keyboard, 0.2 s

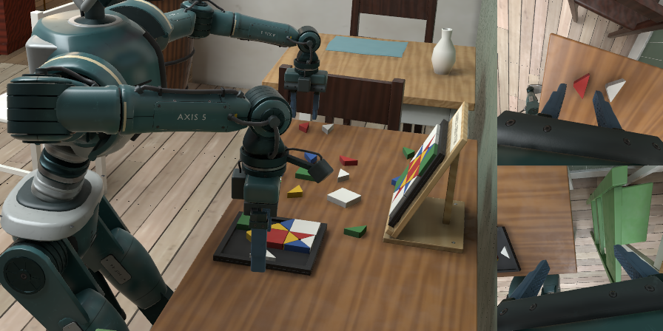R 33 598 1042, 0 100 0, -9 0 -100, 110. L 169 771 2053, 1 100 0, 98 -1 -20, 45. Base. Camera 818, 1 41 91, 100 -2 0

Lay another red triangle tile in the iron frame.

L> f5 x5
